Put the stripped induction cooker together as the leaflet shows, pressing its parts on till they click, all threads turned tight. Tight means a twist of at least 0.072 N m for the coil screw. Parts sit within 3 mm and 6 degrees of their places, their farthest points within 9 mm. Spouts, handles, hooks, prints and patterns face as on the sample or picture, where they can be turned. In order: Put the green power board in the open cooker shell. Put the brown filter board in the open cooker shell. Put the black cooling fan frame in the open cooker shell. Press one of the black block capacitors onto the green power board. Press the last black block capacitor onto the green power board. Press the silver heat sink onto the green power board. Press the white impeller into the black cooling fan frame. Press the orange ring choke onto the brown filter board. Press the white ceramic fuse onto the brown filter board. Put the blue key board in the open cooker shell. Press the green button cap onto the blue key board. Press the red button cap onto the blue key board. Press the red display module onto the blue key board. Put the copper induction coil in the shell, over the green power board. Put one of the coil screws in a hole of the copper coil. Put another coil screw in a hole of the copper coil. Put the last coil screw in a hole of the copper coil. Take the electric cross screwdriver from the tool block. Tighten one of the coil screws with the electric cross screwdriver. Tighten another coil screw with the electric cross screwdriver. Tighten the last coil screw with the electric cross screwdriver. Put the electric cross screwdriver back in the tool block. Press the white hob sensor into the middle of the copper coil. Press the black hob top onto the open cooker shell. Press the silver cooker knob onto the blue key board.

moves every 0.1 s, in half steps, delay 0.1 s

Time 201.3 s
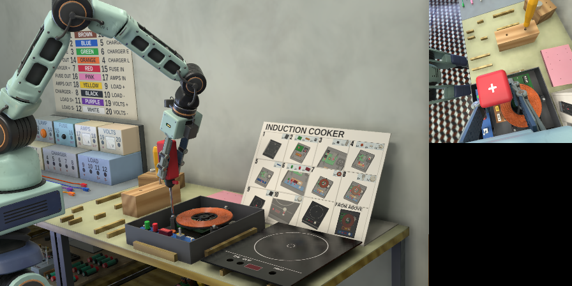C513 R460611666470591528568500573041e417498613

hold
hold
hold
hold
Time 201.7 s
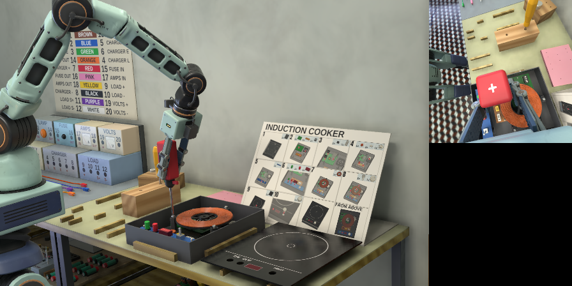C513 R460611666470591528568500573041e417498613

hold
hold
hold
hold
